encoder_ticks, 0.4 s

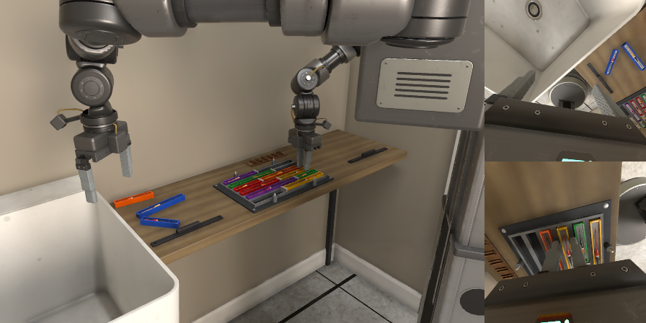R joints 34 66 -76 104 -55 -28 59, 319 -449 31, 0 0 -100, -83 56 0, 21. L joints 92 15 -112 71 -70 9 147, 608 177 225, 0 0 -100, 0 -100 0, 110. Torso joints 844. Base. Camera 99 782 597, 31 -86 -41, -94 -33 -2
2438,2804,1180,3228,1423,1735,2724,21,3094,2218,770,2852,1253,2149,3720,110,844,0,0,2048

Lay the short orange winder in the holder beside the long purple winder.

2466,2835,1197,3291,1363,1741,2775,21,3094,2217,770,2852,1253,2149,3720,110,844,0,0,2048
